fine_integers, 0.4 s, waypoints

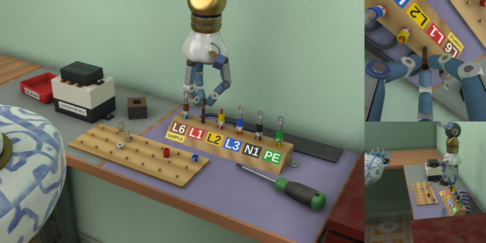R 577 -26 807, -1 0 -100, -38 93 0, 9, tips 0 -13 146, 11 6 146, -11 7 146. Base. Camera -151 -544 1243, 69 54 -48, 62 -78 1
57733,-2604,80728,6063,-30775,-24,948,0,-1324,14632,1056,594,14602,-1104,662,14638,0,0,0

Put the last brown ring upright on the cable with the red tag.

57735,-2612,79956,6262,-30731,-23,0,0,-274,14133,-213,-90,13911,192,-42,13887,4,-2,3
